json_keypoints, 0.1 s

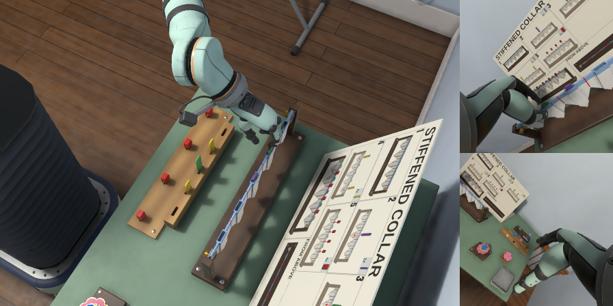R 468 -287 383, 0 0 -100, 100 0 0, 81, tips 13 -10 103, 18 89 104, 3 90 105. L 673 210 144, 15 0 -99, -98 -16 -15, 8, tips 12 -25 104, 13 -53 105, 5 -36 58. Camera 819 -183 904, -22 40 -89, 88 48 0
{"right": {"points": [467.9, -286.8, 503.2, 417.3, -286.7, 383.3, 517.9, -286.6, 383.0], "thumb": [12.6, -10.3, 103.3], "index": [17.8, 89.0, 104.3], "middle": [3.4, 89.6, 105.3]}, "left": {"points": [654.9, 210.5, 262.4, 659.9, 208.1, 141.8, 686.7, 212.5, 145.9], "thumb": [12.3, -24.6, 104.2], "index": [13.0, -53.4, 105.4], "middle": [5.4, -35.9, 57.9]}}

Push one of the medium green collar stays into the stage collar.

{"right": {"points": [468.2, -286.9, 503.1, 417.6, -286.7, 383.3, 518.2, -286.8, 383.0]}, "left": {"points": [653.2, 210.3, 256.0, 658.3, 208.2, 135.4, 684.9, 212.5, 139.5], "thumb": [12.3, -24.8, 104.2], "index": [12.9, -53.9, 105.4], "middle": [5.3, -35.1, 59.5]}}
